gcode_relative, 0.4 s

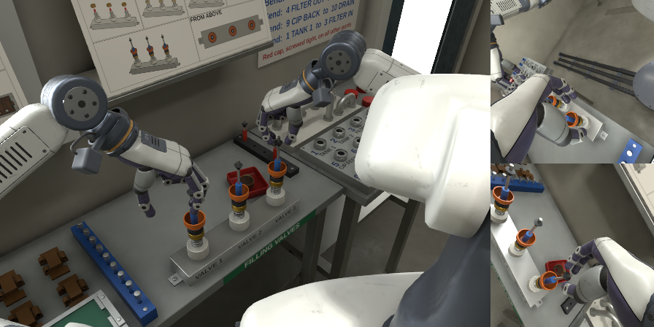R 599 29 1017, 9 -3 -100, 37 93 0, 20, tips 15 29 124, 24 65 125, 6 64 126, -10 40 66, -21 39 59. L 385 236 1037, -1 1 -100, -14 99 1, 54, tips 14 -12 125, 24 -81 125, 6 -81 125, -10 -40 66, -22 -40 59. Base. Camera -88 152 1484, 79 -6 -61, -8 -100 0

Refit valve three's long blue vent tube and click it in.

T1 G91 G1 X0.7 Y-0.9 Z5.0 A1.7 B3.9 C0.1 S20.7
